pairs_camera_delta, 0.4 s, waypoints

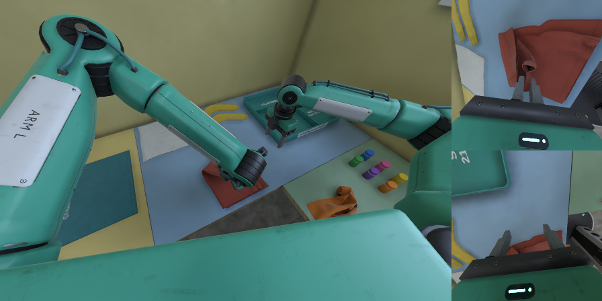R 196 -50 612, 0 61 79, 46 70 -54, 70. L 9 81 564, -21 18 96, 43 90 -8, 12. Base. Head -8 52. Camera 586, 0 -61 -79

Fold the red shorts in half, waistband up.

R: position x=+0 y=+0 z=+0 rotation rx=+0.1 ry=+0.0 rz=-0.1 | L: position x=+20 y=+48 z=+6 rotation rx=+7.3 ry=-2.8 rz=+1.5 grip=-5 | base forward=+0 left=+0 turn_left=+0.0
